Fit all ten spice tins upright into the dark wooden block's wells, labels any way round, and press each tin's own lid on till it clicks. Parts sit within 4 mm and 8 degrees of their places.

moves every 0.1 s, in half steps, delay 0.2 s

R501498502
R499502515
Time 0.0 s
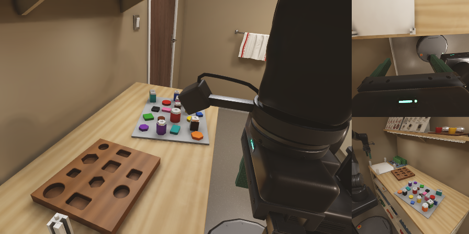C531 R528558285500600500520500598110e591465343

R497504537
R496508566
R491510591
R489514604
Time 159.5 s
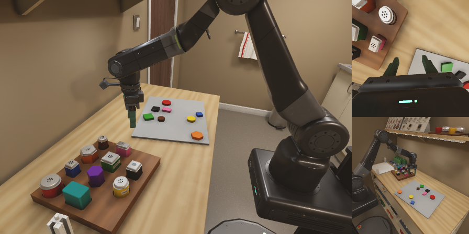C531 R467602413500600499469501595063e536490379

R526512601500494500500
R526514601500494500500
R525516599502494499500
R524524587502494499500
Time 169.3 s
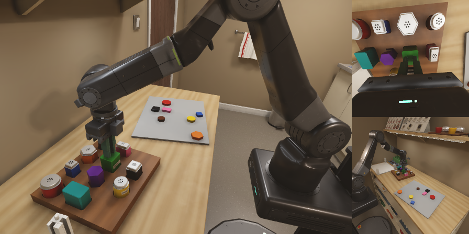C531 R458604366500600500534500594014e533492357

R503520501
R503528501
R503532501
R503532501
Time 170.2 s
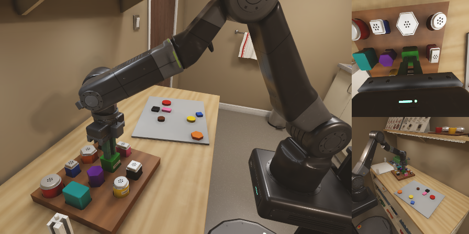C531 R458606366499600500534500594014e532493357

R533452523
R559460540
R578478555500500500540
R585494561500500500540
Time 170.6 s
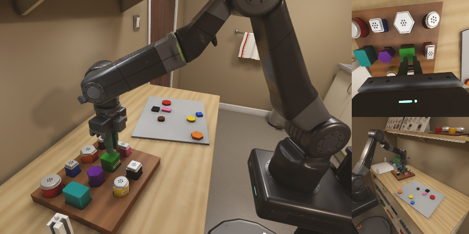C531 R461601368500600500534500594014e536489358

R585504563500500500540
R587510562500500500540
R587510560502500499540
R587510560502500499520
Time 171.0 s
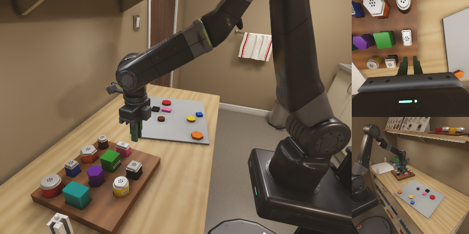C531 R479599381500600500534500594024e548480365

R585510561
R585510563
R587510560
R587512560
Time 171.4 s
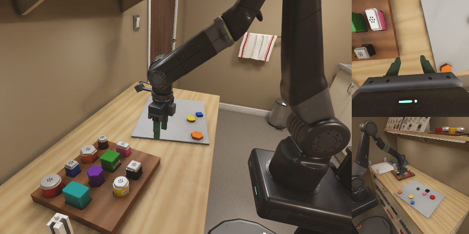C531 R498601395500600500534500594063e556475371

R587514560
R585516561
R582518560
R573524550
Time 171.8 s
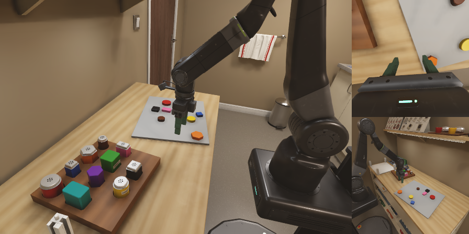C531 R517604408500600500534500594065e564472377

R557528541
R535530524
R516526510
R503514501
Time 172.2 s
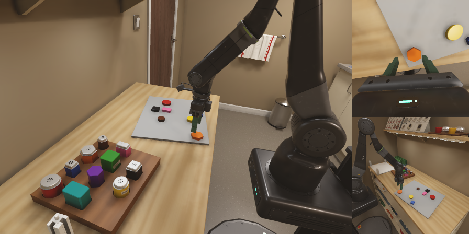C531 R532610420500600500534500594065e566472385

hold
R501500497
hold
hold
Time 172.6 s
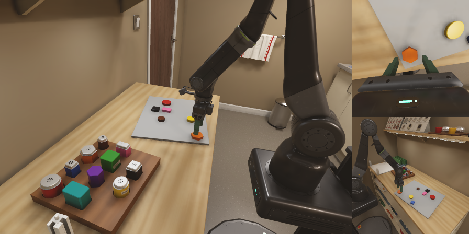C531 R534613421500600500534500594065e564474387

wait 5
R499500498
hold
hold
hold
R501518497
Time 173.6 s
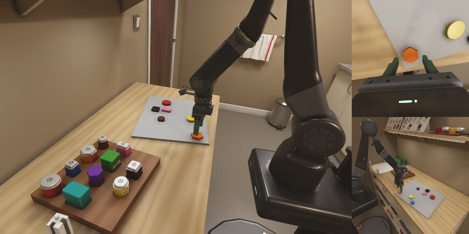C531 R534613421500600500534500594065e563474387

R501536497
R501538497
R502528499
R502516499
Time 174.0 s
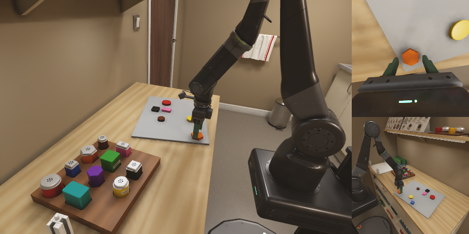C531 R534619421500600500534500594065e560476389

hold
hold
hold
R501498497500500500471
hold
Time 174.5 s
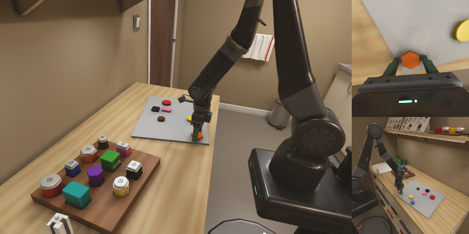C531 R534622421500600500534500594065e556478391

hold
hold
hold
hold
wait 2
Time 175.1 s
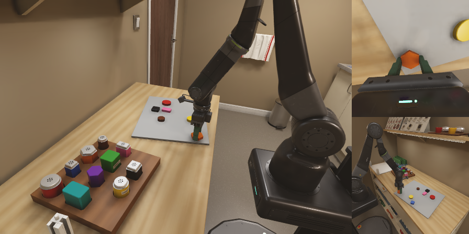C531 R534622421500600500534500594047e556478391

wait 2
R489482493500498500500
R474466485500496500500
R449460472500492500500
R425460461500488500500
R409464453500486500500
R404470451498486501500
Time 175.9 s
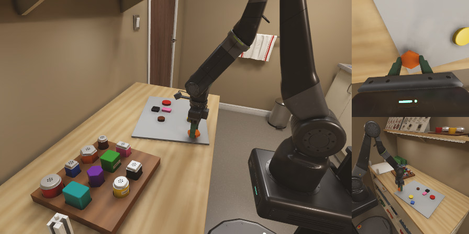C531 R528616418500600500531500595047e559476386

R404472451498484501500
R405472453501484502500
R407474452501486502500
R406474450498486501500
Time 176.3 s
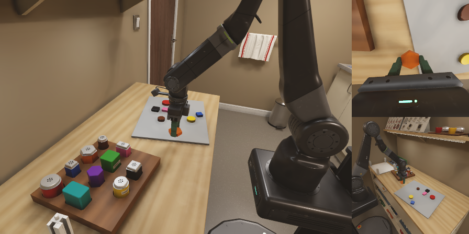C531 R507609407501600500520500598047e555477378

R404474451498484501500
R405474453501484502500
R407474452501486502500
R407474452498486501500
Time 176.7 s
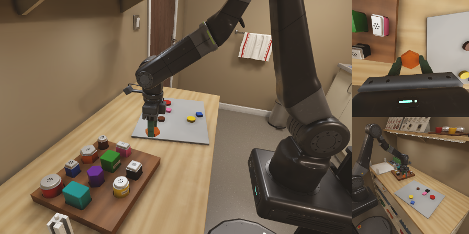C531 R485603396501600500508500600047e547480372

R407474452498484501500
R405474453501484502500
R404478451501486502500
R409484451500486500500
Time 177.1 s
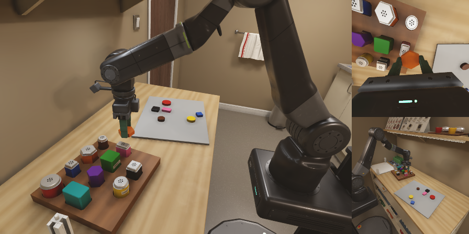C531 R464597386501600500497500600047e538487367

R420492460498486501500
R435502468499490503500
R462514481501494502500
R487520492
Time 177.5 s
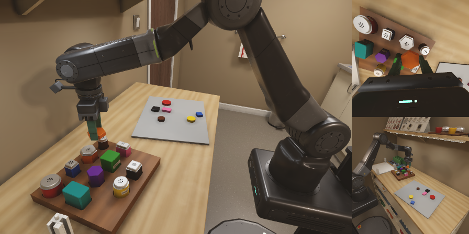C531 R443594375501600500486500599047e527498362

R499514498
hold
R503498501
hold
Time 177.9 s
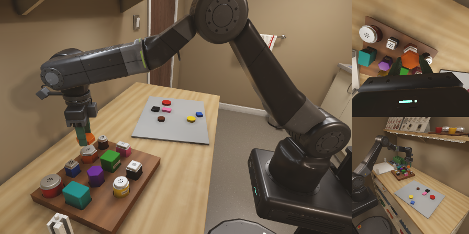C531 R438598373500600500483500599047e523503360

hold
hold
R503498501
R503498503
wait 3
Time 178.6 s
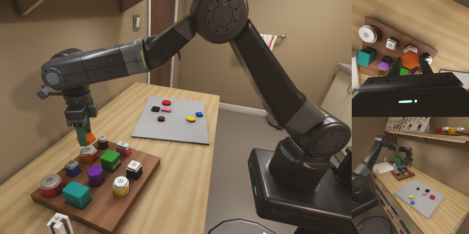C531 R438598373500600500483500599047e523503360

R502516499
R502536499
R500542500
R501536502
R503526501
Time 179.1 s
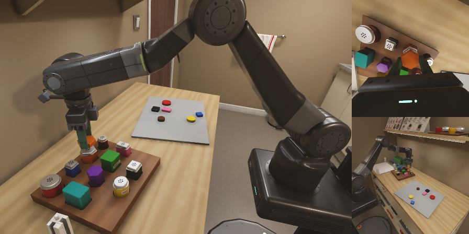C531 R438602373500600500483500599047e522504360

R503520501
R503510501
hold
hold
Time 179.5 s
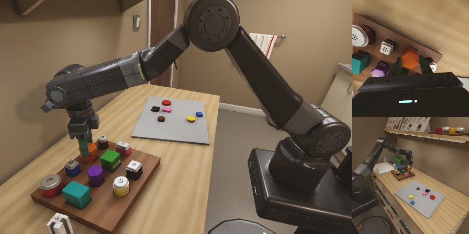C531 R438608373500600500483500599047e520507360

R502504499500500500511
hold
hold
hold
R503490501
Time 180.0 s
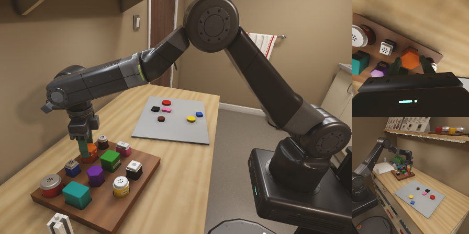C531 R438609373500600500483500599058e519507360

R504478501
R503476501
R503480501
R503486501
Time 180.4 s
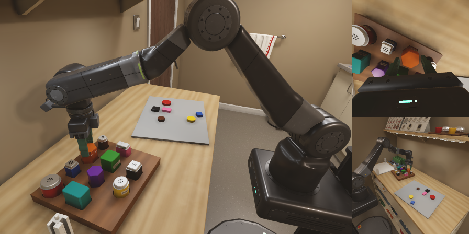C531 R438606373500600500483500599058e520506360

R502492499
hold
hold
R503498501500500500460
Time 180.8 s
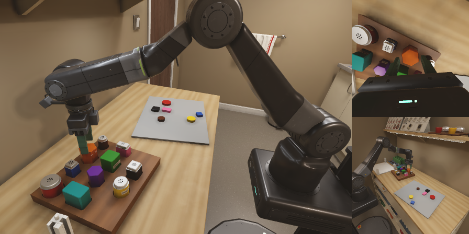C531 R438604373500600500483500599058e521505360

R503498501500500500460
R503498501500500500460
hold
R503498501498500501474
hold
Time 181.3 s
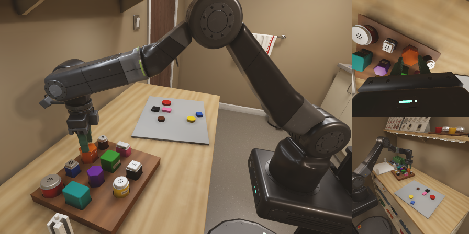C531 R438604373500600500483500599029e521505360

R502498499500500500500
hold
hold
hold
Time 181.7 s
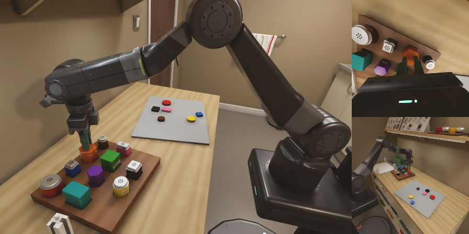C531 R438604373500600500483500599014e521505360

R503502501
R503510501
R503516501
R501518502
R503524501
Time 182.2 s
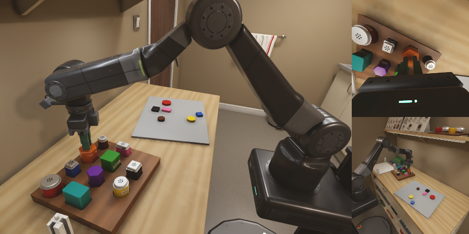C531 R438605373500600500483500599014e520506360

R503532501
R503534501
hold
hold
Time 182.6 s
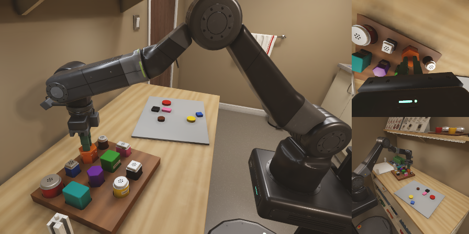C531 R438606373499600500483500599014e520506360

R503538501
R503542501
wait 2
R503526501
R503510501
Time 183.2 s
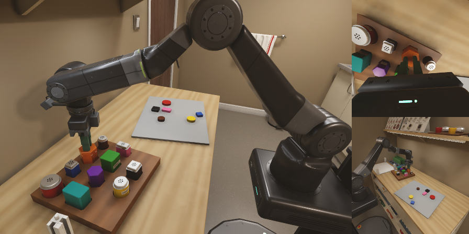C531 R438606373499600500483500599014e520507361

R503496501
R503486501500500500540
R502484499500500500540
R504490499500500500540
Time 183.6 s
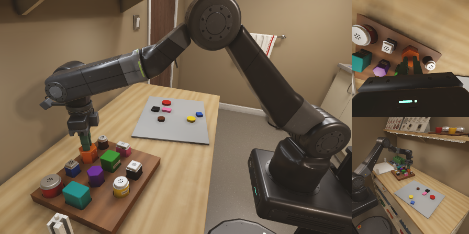C531 R438605373500600500483500599014e520506361

R502498499501500502540
R503498501501500502531
R503498501
hold
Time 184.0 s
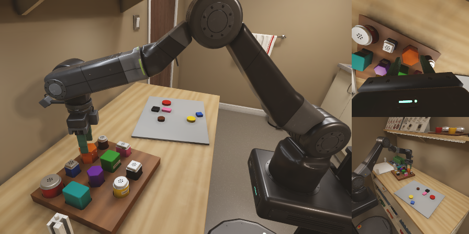C531 R438604373500600500483500599054e521505361

hold
R503500501
R503510501
R503520501
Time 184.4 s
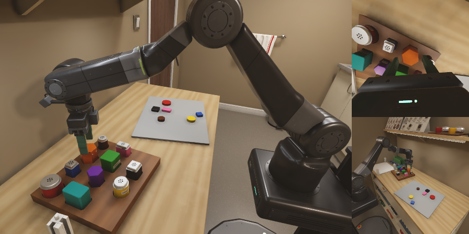C531 R438604373500600500483500599065e521505361

R503520501
R502516499
R502510499
hold
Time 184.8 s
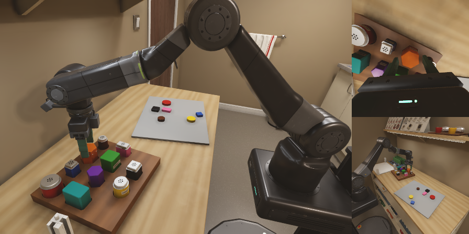C531 R438608373500600500483500599065e520506361

R503498501
hold
R503498501500500500471
hold
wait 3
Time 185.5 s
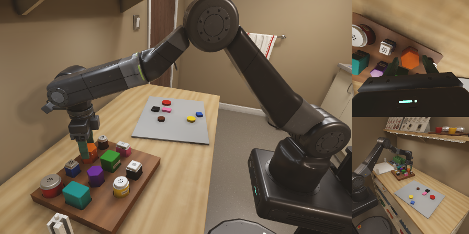C531 R438609373500600500483500599065e520507360

hold
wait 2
R502490499
R502484499
R503482501
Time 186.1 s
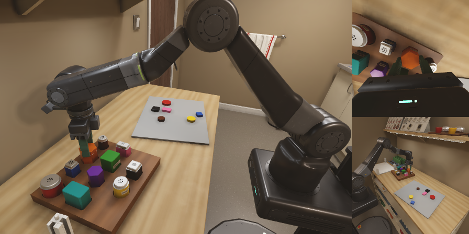C531 R438609373500600500483500599047e519507360

R503486501
hold
hold
hold
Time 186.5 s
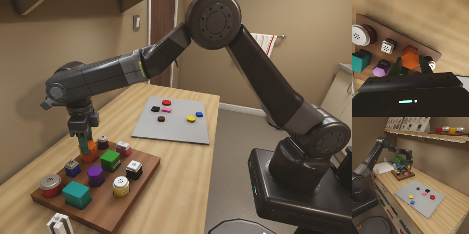C531 R438606373500600500483500599047e520506361

R502504499
R503512501
R503514501
R503510501
R502504499
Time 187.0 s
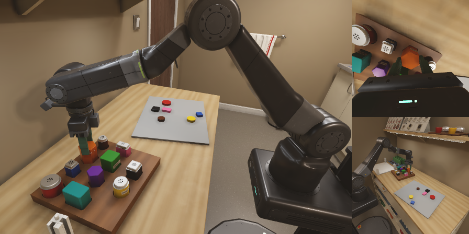C531 R438607373500600500483500599047e520506360

hold
hold
hold
R503498501500500500511
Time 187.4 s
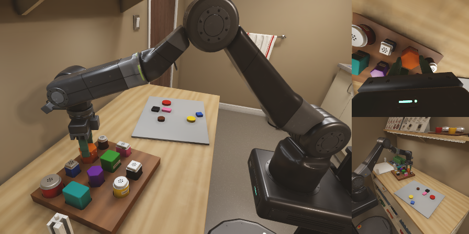C531 R438609373500600500483500599047e519507360

hold
hold
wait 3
R503478501
R505458503
